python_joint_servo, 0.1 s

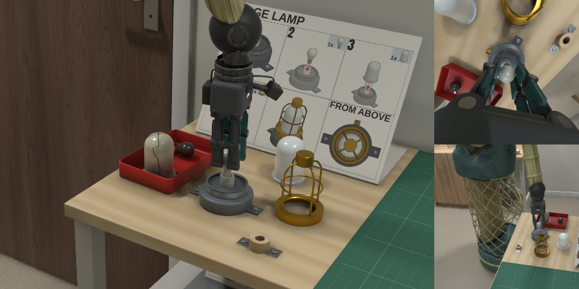R joints 131 5 -13 115 -157 17 -157, 640 -357 100, 1 0 -100, -83 -56 0, 29. Torso joints 716. Camera -117 -1219 678, 58 69 -44, 78 -63 5
arm.servo_j([2.292, 0.081, -0.222, 2.008, -2.748, 0.302, -2.748])
arm.gripper.move(0.029)
torso.move(0.716)

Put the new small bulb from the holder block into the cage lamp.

arm.servo_j([2.283, 0.085, -0.219, 2.007, -2.747, 0.293, -2.749])
arm.gripper.move(0.026)
